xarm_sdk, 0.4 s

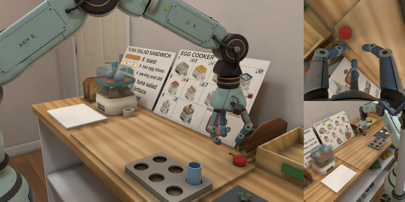R 547 -291 74, 5 -3 -100, -39 92 -5, 46, tips 0 -31 147, 27 16 147, -27 15 147. Base. Camera -43 -716 395, 58 76 -30, 80 -60 0
arm.set_servo_cartesian([547.2, -290.7, 73.8, -177.2, 2.2, -157.0])
arm.set_gripper_position(274)
arm.move_thumb(0.0, -31.0, 146.9)
arm.move_index(26.7, 15.6, 146.7)
arm.move_middle(-26.8, 15.4, 147.1)
base.move(0.0, 0.0, 0.0)

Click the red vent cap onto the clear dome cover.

arm.set_servo_cartesian([549.0, -337.5, 58.4, -176.3, 2.5, -155.2])
arm.set_gripper_position(275)
arm.move_thumb(0.0, -31.1, 146.9)
arm.move_index(26.7, 15.9, 146.6)
arm.move_middle(-27.0, 15.3, 147.1)
